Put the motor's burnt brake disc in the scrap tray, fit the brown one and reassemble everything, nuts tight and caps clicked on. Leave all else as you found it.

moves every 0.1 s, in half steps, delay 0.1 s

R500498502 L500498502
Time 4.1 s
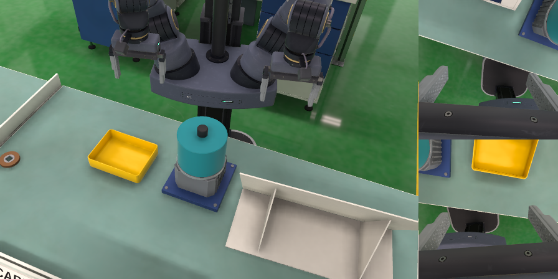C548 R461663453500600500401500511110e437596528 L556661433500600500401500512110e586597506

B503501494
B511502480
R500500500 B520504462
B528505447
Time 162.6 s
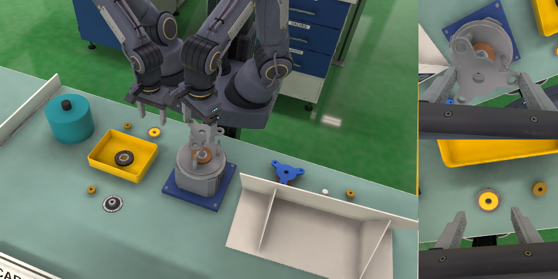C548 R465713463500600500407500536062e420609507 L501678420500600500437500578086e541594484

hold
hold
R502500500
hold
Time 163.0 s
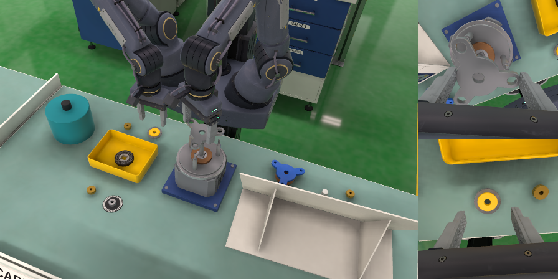C548 R465714463500600500406500535062e420609507 L501678420500600500437500578086e541594484

L504498500
hold
hold
R500498502
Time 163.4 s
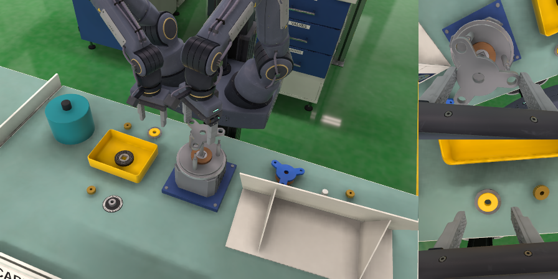C548 R465714463500600500406500535062e420609507 L502678420500600500437500578086e541594484

L500496502
R502510502 L500500502
R502534502 L500506500
R502550502 L500514500
R502556502500498500500 L500522500
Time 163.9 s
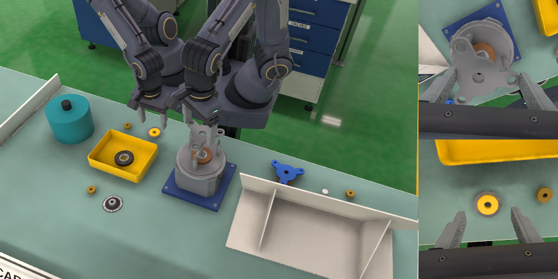C548 R465720463500600500406500535062e419612502 L501680420500600500437500578086e540595483

R502546502 L500532502
R502530502 L502544502
R500516502 L502550502
L502550502
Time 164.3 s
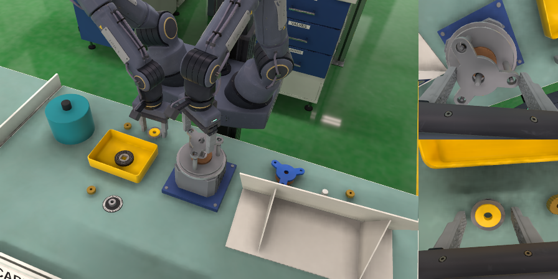C548 R466727463500600500406500534062e419615496 L501689420500600500437500578086e537596481

L502544502
L502534502
L500522502
L500516502e484506497
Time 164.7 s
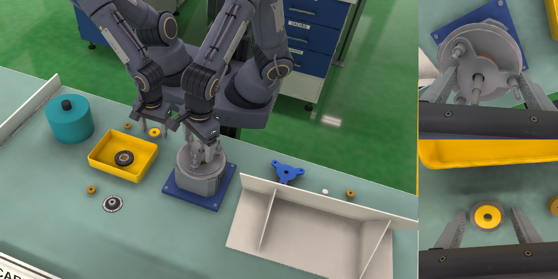C548 R466727463500600500406500534062e419615496 L501697420500600500437500578086e534597479

L500508502
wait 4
R502498502500500500460 L502502500500500500514
R502498502500500500460
R502500500500500500460
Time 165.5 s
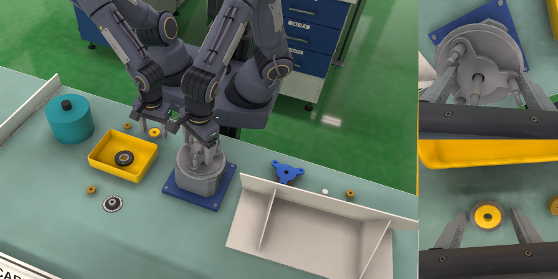C548 R466727463500600500406500534062e419615496 L501698420500600500437500578086e533598479

hold
hold
R502498502500500500460
R500498502500500500490
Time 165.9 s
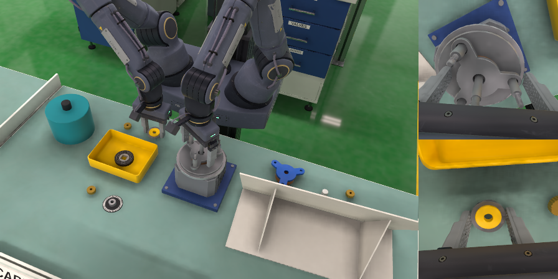C548 R466727463501600500406500534047e419615496 L501698420500600500437500578100e533598478

R500498502500500500490
R500498502500500500490
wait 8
R502500500
hold
hold
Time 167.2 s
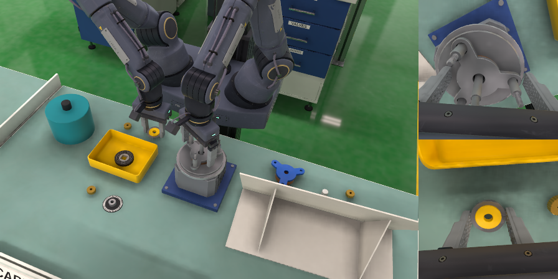C548 R466727463501600501406500534047e419615496 L501698420500600500437500578100e533598478

R502498502
hold
L500496502
R502490502 L500480502
R502480502 L502460502
R500468502e495490522 L502440502
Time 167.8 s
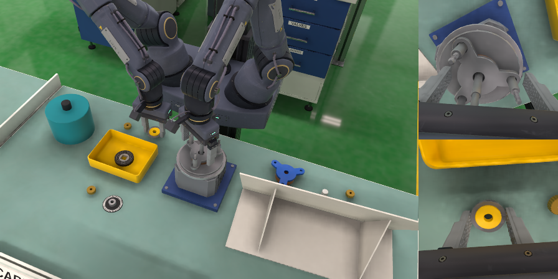C548 R466725463501600501406500534047e420614497 L501694420500600500437500578100e534597480

R502456500e496486528 L502428502
R509440489e504480532 L500422502
R521422479e512478527 L506424504500500500503
R532416466500502502500e515484511 L534454506
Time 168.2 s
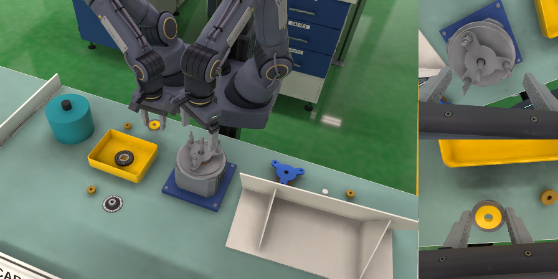C548 R468713461501600500406500534047e420610504 L501679420500600500437500578100e540594483

R541414453 L567488508
R550420445500500500500 L589516508
R554422442 L595528510
R554426438 L597534510
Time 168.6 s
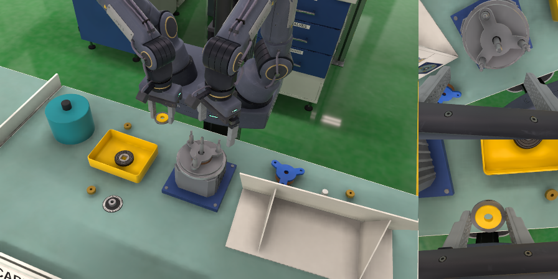C548 R477696450500600500406500535047e425609500 L518680421500600500437500578103e553592485

R554430436 L595536510
R556436436e538516443 L593540510
R560438434e544520439 L591542510
R561442430 L591544510
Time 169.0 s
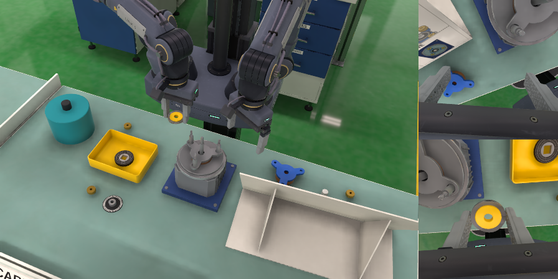C548 R489682436500600501406500535047e433611489 L537688423500600500437500578103e566592486

R561448430 L591546510e534504502
R558464434498502500500 L587548510
R552482438 L583552510
R537504457 L573552509
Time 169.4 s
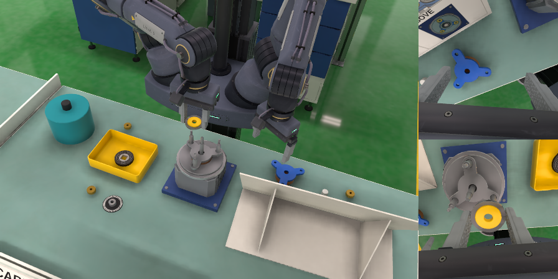C548 R501674421500600501407500535047e446616477 L555699425500600500437500578103e572593485

R520520475 L561552508
R507518491 L538544505
L522536505
L508520501
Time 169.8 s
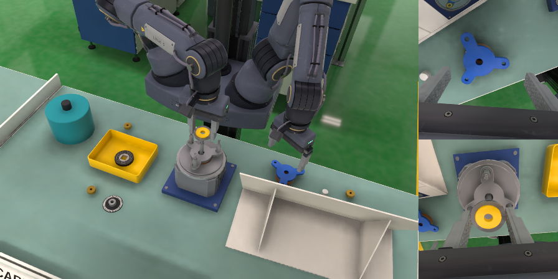C548 R504678418500600500406500535047e449618474 L565709425500600500437500578103e569594480

hold
hold
hold
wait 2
R496498502 L496496504
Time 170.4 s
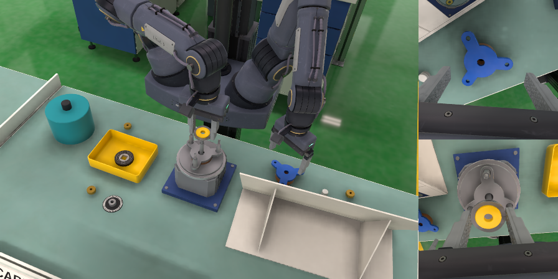C548 R504678418500600500406500535047e449618474 L565710425500600500437500578103e568594479

hold
hold
hold
R500504504 L498512502
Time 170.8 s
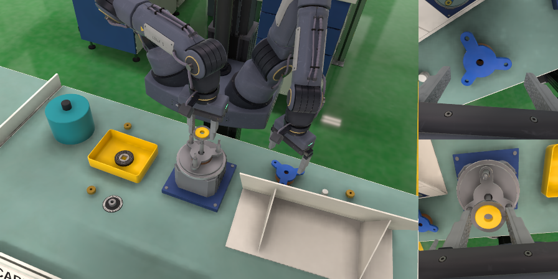C548 R504678418500600500406500535047e449618474 L565710426500600500437500578103e568594480

R500512504 L498528502500498500500
R498520502 L500542500
R498526500 L502548500
R498536502 L502544502
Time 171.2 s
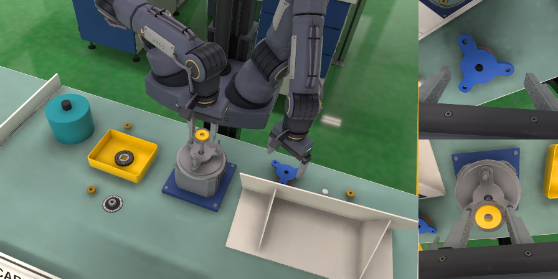C548 R504682418500600500406500535047e449619474 L565718425500600500436500577103e562596472

R500544504e491516487 L500536502
R500544504 L498522502
R498544502 L498512502
R498536502
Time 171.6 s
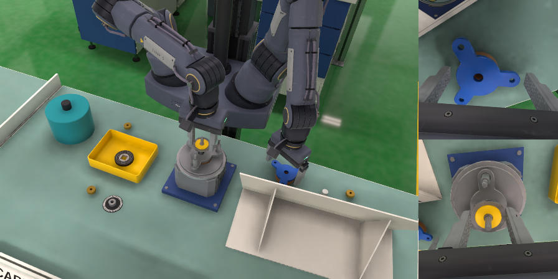C548 R504691418500600500406500535047e447622472 L565724425500600500436500577103e560598466

R498528502
R500518502
R498512504
hold
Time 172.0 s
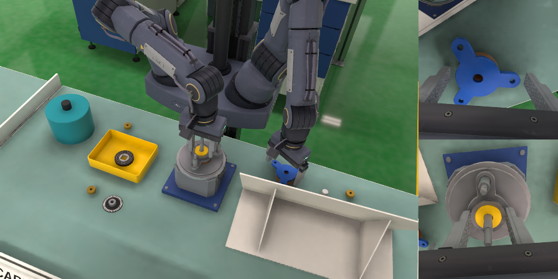C548 R504696418500600500406500535047e447623471 L565724425500600500436500577103e560598466

R498502502
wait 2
R498502502500500500511 L500498500500500500460
L500498500500500500460
L500498502500500500460
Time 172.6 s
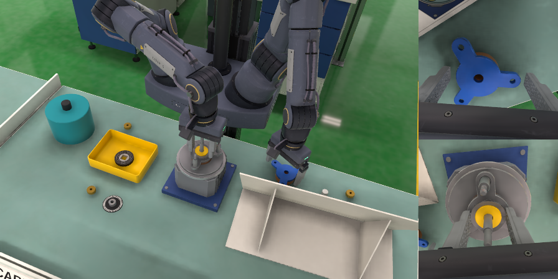C548 R504696418500600500407500535047e447623471 L565724425500600500436500577103e560598466

hold
L498498502498500500460
L498498502498500500490
L498498502500500500490
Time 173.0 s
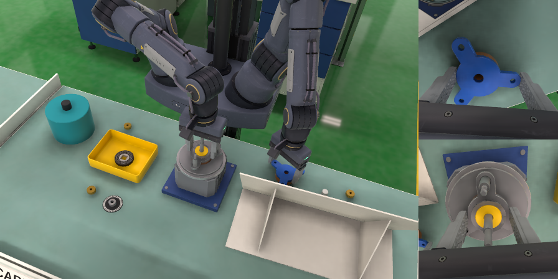C548 R504696418500600500406500535057e447623471 L565724425500600500436500577085e560598466

L498498502500500500490
hold
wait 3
R498486502 L498490502
R498466502 L498480502
